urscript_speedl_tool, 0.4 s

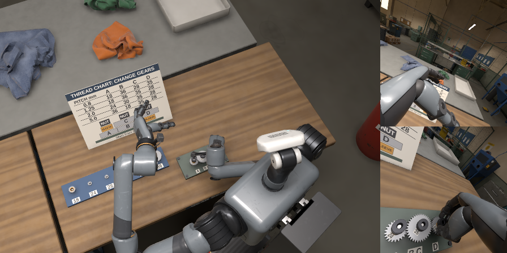R 108 1648 716, 0 100 -1, 18 1 98, 17, tips 16 30 123, 25 63 124, 6 63 124, -14 43 57. L -104 1217 661, 53 45 71, 79 4 -61, 96, tips 17 13 122, 29 -106 123, 6 -107 125, -18 -107 121. Base. Camera 2581, 0 89 45, 100 0 0

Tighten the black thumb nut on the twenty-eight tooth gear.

speedl(in_tool([-0.003, 0.000, 0.000, 0.00, 0.00, -0.67]), a=5) # right
rq_move(198) # right
set_thumb([-0.003, -0.026, 0.005]) # right
set_index([0.000, 0.011, 0.002]) # right
set_middle([0.000, 0.015, 0.004]) # right
set_ring([0.000, -0.002, 0.000]) # right
speedl(in_tool([0.000, 0.000, 0.000, 0.00, 0.00, 0.00]), a=5) # left
rq_move(0) # left
set_thumb([0.000, 0.000, 0.000]) # left
set_index([0.000, 0.000, 0.000]) # left
set_middle([0.000, 0.000, 0.000]) # left
set_ring([0.000, 0.000, 0.000]) # left
set_base([0.000, 0.000, 0.000])
